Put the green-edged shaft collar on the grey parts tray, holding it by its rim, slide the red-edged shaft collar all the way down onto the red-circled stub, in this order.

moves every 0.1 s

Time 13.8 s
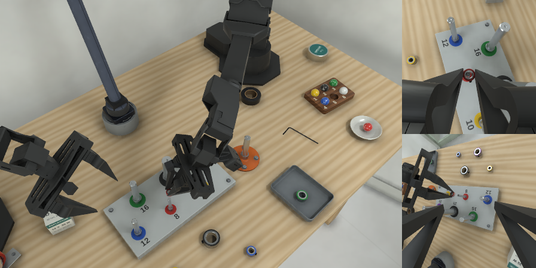C552 R458651331559581502446541426066 L483677347453586481469504595015

L495495496
L496493497497501501500
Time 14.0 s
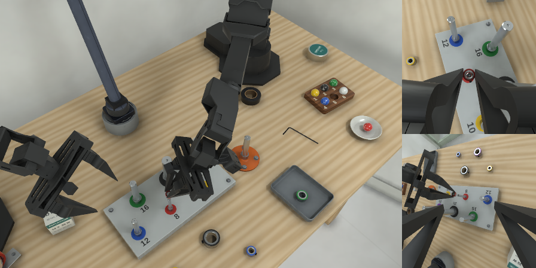C552 R458651331559581502446541426066 L483678347452586480469504595015

hold
hold
L499495499498501501500
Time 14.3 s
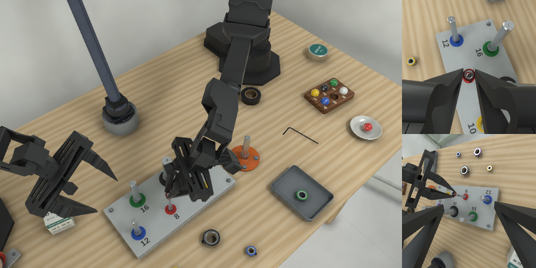C552 R458651331559581502446541426066 L483678346452586480469505595015

L502500500499501501500
L502503500
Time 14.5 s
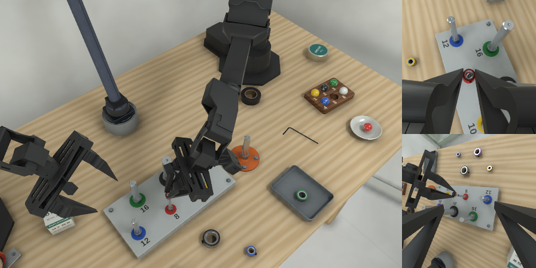C552 R458651331559581502446541426066 L483678346452586480469505595015

L502504499
L502503498499500501500
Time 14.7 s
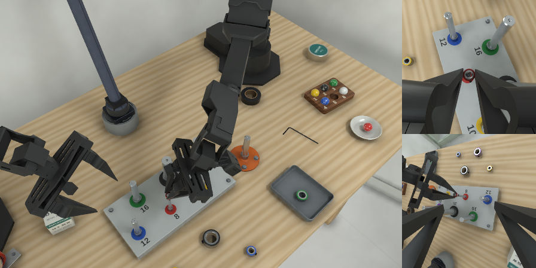C552 R458651331559581502446541426066 L482681347452586481470504595015

L502502497
L502502497
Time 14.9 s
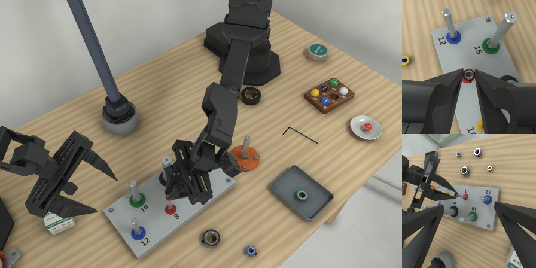C552 R458651331559581502446541426066 L482682347452586481470504595015

L502502497
L503502498
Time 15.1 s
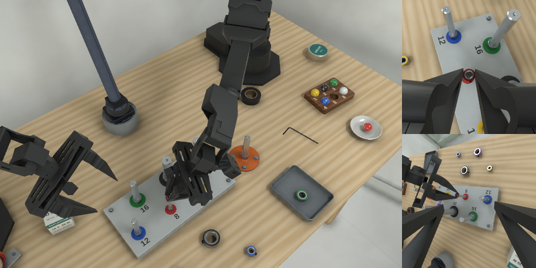C552 R458651331559581502446541426066 L482683347452586481470504595015

L503502499499501500500
hold
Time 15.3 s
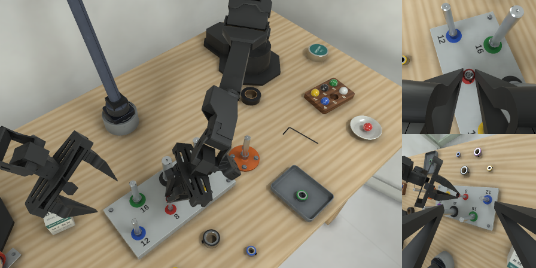C552 R458651331559581502446541426066 L482684347452585481470505595015

hold
hold
L502501498499500501500
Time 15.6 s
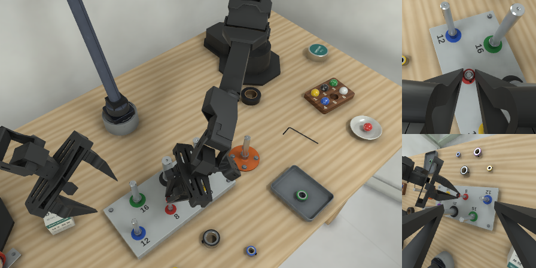C552 R458651331559581502446541426066 L482684347452585481471505596015

L501505497
L501510497
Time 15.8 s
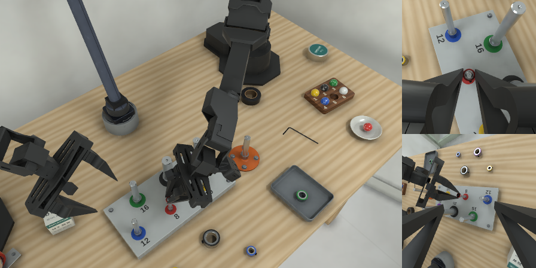C552 R458651331559581502446541426066 L482686347451585481471505596015

L501511497
L501510497
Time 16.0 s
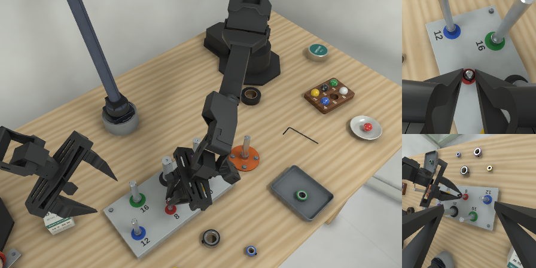C552 R458651331559581502446541426066 L482688347452586482471504596015

L501509497
L501506497
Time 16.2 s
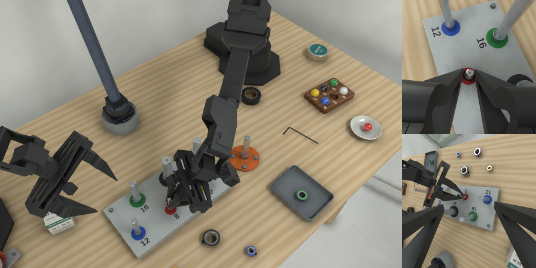C552 R458651331559581502446541426066 L482691347452586482471504596015

L501502497
L501498497
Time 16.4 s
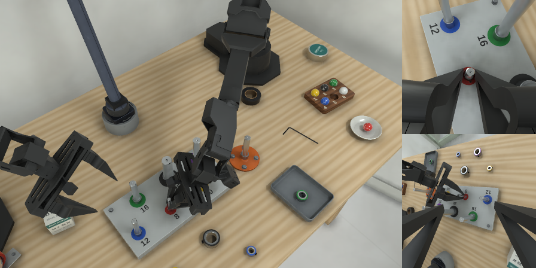C552 R458651331559581502446541426066 L482693347451585482471504596015

hold
hold
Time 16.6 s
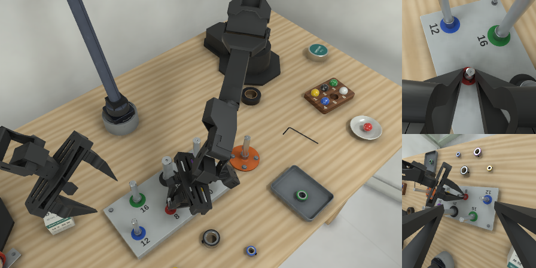C552 R458651331559581502446541426066 L482693347451585482471504596015

L501497497498500501513
hold
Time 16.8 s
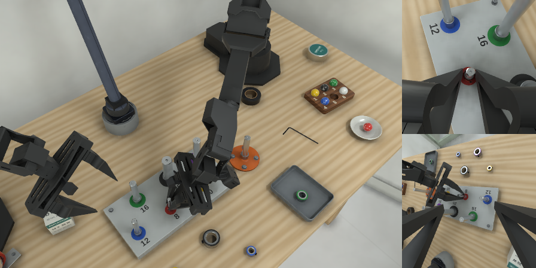C552 R457651331559581502446541426066 L482693347451585482471504596021

hold
hold
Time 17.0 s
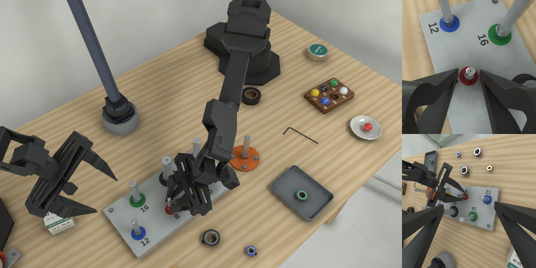C552 R457651331559581502446541426066 L482693347451585482472504596028

L502482496497499501500
L503462494496499502500
L506444494495499504500
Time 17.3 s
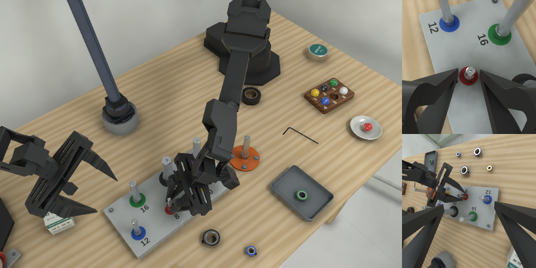C552 R457651331559581502446541426066 L482694347451585482472504596028

L510430496494499508500
L515420497492499512500
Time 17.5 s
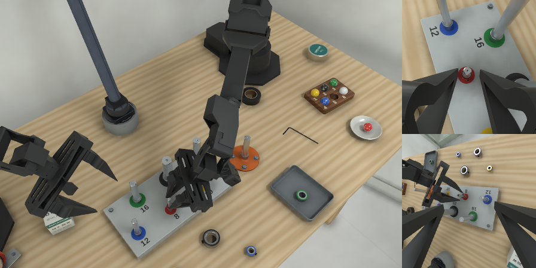C552 R457651331559581502446541426066 L483688348449585483472503596028

L519420500491499515500
L520429503491499515500
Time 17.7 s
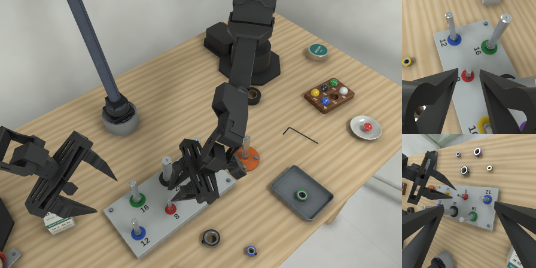C552 R457651331559581502446541426066 L485678347444580480471504596028

L517440504492499513500
L512451503493499511500
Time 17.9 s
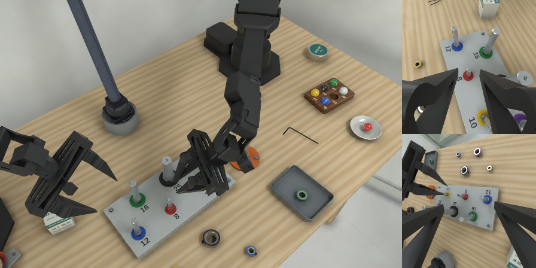C552 R457651331559581502446541426066 L488671348438576478471504596028

L507461502
L503468501
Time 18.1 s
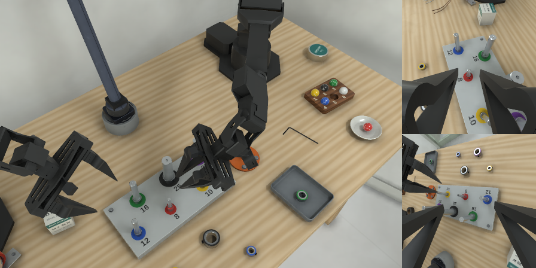C552 R457651331559581502446541426066 L490668349435573477470504595028

hold
hold
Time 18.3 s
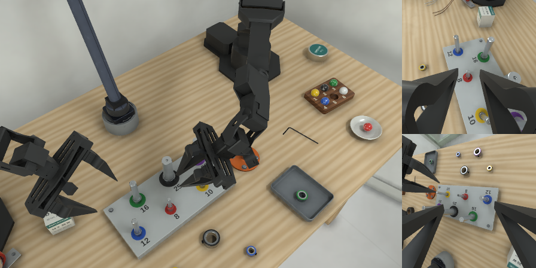C552 R457651331558581502446541426066 L490667349435572477470504595028

hold
hold
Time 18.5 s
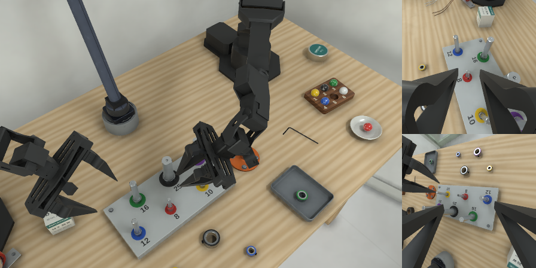C552 R457651331558581502446541426066 L490667349435572477470503595028

hold
hold
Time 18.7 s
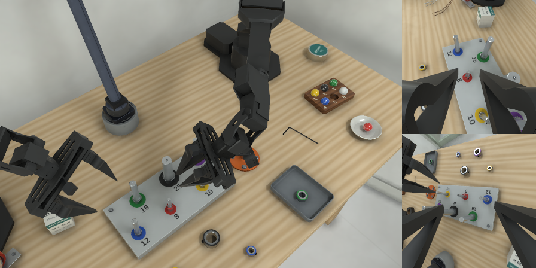C552 R457651331558581502446541426066 L490667349435572477470503595028

hold
hold
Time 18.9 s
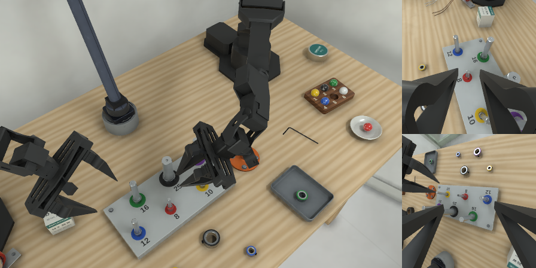C552 R457651331558581502446541426066 L490667349435572477470503595028

done
